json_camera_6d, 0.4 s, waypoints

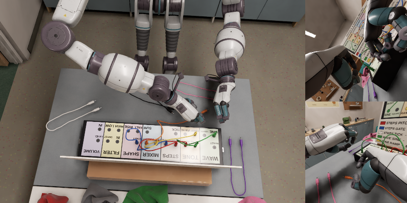R 212 47 1238, 52 10 85, 46 80 -38, 12, tips 24 35 133, 26 81 135, 8 54 93. L 314 89 1147, 20 96 18, 42 -25 87, 0, tips 24 -46 133, 27 -71 135, 9 -54 93. Base. Camera 1194, 3 -43 -90
{"right": {"position": [0.212, 0.047, 1.238], "rotation": [0.715, -0.592, -0.373, 0.464, 0.800, -0.380], "gripper": 0.012, "thumb": [0.024, 0.035, 0.133], "index": [0.026, 0.081, 0.135], "middle": [0.008, 0.054, 0.093]}, "left": {"position": [0.314, 0.089, 1.147], "rotation": [-0.885, 0.100, 0.454, 0.419, -0.251, 0.873], "gripper": 0.000, "thumb": [0.024, -0.046, 0.133], "index": [0.027, -0.071, 0.135], "middle": [0.009, -0.054, 0.093]}, "base": [0.000, 0.000, 0.000]}

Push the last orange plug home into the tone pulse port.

{"right": {"position": [0.225, 0.048, 1.257], "rotation": [0.711, -0.597, -0.371, 0.471, 0.797, -0.380], "gripper": 0.012, "thumb": [0.024, 0.035, 0.133], "index": [0.026, 0.081, 0.135], "middle": [0.008, 0.054, 0.093]}, "left": {"position": [0.313, 0.089, 1.147], "rotation": [-0.886, 0.099, 0.454, 0.419, -0.251, 0.873], "gripper": 0.000, "thumb": [0.024, -0.045, 0.134], "index": [0.027, -0.071, 0.135], "middle": [0.009, -0.054, 0.093]}, "base": [0.000, 0.000, 0.000]}
